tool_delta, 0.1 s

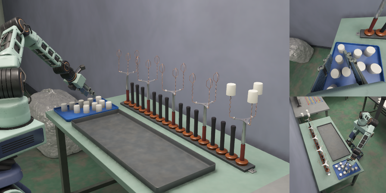R -333 620 1911, 37 71 60, 85 0 -52, 46. Base. Camera 696, -1 32 95, 100 2 0

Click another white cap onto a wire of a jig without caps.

R487501512 B500500500
